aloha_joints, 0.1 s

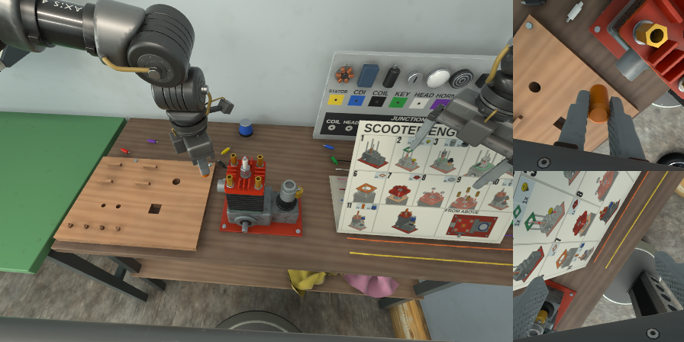R joints 140 46 -131 125 -70 25 -150, 429 -341 266, 0 0 -100, -76 -65 0, 110. L joints 111 21 -111 113 -70 12 -60, 475 149 166, 0 0 -100, -88 -48 0, 20. Torso joints 743. Base. Camera 125 4 607, 61 3 -79, 5 -100 0
[1.930, 0.365, -1.943, 1.978, -1.219, 0.213, -1.056, 0.18, 2.438, 0.798, -2.293, 2.174, -1.215, 0.442, -2.612, 1.00, 0.743, 0.000, 0.000, 0.000]

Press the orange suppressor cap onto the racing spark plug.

[2.038, 0.294, -1.921, 1.958, -1.208, 0.336, -0.998, 0.08, 2.438, 0.798, -2.293, 2.174, -1.214, 0.442, -2.612, 1.00, 0.743, 0.000, 0.000, 0.000]
